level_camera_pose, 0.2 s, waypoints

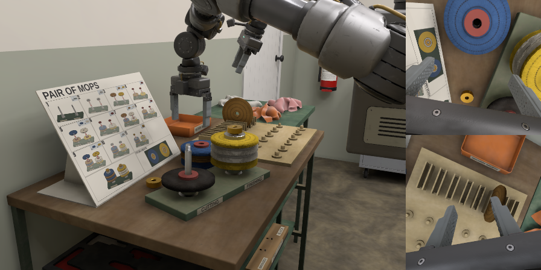R 124 134 1325, -37 91 18, -13 -24 96, 50. L -36 252 1027, -1 100 0, 76 1 -65, 110. Camera 405, 0 28 96, 100 0 0
R531533581463591518487476596050 L491563507499600500576501435110

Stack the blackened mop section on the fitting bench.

L493558494500600500592500461110
